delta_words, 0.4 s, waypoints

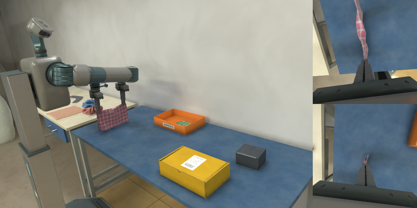R -334 570 1867, -8 99 10, 65 13 -75, 3. L -507 571 1718, -8 99 10, 65 13 -75, 2. Base. Camera 751, -3 31 95, 99 11 0

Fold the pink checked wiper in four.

R right 29 down 49 near 34 tipaway 5 tipleft 4 close 1 L right 29 down 50 near 34 tipaway 5 tipleft 4 close 1 B500500500
